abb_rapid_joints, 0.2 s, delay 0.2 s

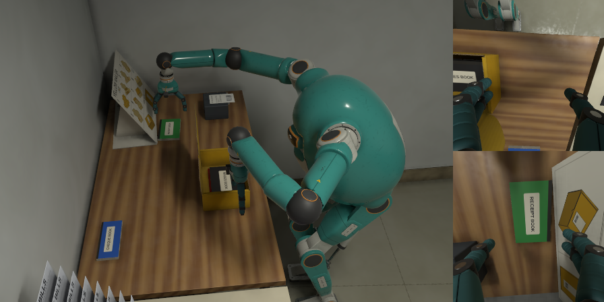R joints 93 66 -52 59 82 -96 15, 628 -411 96, 1 0 -100, 100 -5 1, 110, tips 0 -64 146, 12 63 147, -12 63 147. L joints 92 86 -47 129 103 -97 -23, 394 250 165, 0 0 -100, 0 100 0, 118, tips 0 68 145, 12 -67 146, -12 -67 147. Torso joints 383. Base. Camera 515 1362 1238, -6 -78 -62, -100 9 -3
T_ROB_R: MoveAbsJ [92.6,66.4,-51.7,58.9,82.0,-95.8,15.2], vmax, fine, tool0;
T_ROB_R: g_MoveTo 110.5;
T_ROB_R: Set_thumb [0.0,-64.4,145.6];
T_ROB_R: Set_index [11.5,63.1,146.9];
T_ROB_R: Set_middle [-11.5,63.3,146.6];
T_ROB_L: MoveAbsJ [91.8,86.3,-47.0,129.2,103.2,-97.2,-22.9], vmax, fine, tool0;
T_ROB_L: g_MoveTo 118.2;
T_ROB_L: Set_thumb [0.0,68.2,145.4];
T_ROB_L: Set_index [11.5,-67.2,146.4];
T_ROB_L: Set_middle [-11.5,-67.0,146.5];
Set_torso [383.2];
Set_base [0.0,0.0,0.0];

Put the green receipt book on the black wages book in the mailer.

T_ROB_R: MoveAbsJ [87.1,62.6,-51.8,52.9,79.8,-88.7,11.3], vmax, fine, tool0;
T_ROB_R: g_MoveTo 110.1;
T_ROB_R: Set_thumb [0.0,-64.7,145.4];
T_ROB_R: Set_index [11.5,62.9,146.9];
T_ROB_R: Set_middle [-11.5,63.1,146.6];
T_ROB_L: g_MoveTo 118.7;
T_ROB_L: Set_thumb [0.0,68.4,145.3];
T_ROB_L: Set_index [11.5,-67.1,146.5];
Set_base [0.1,0.0,0.0];
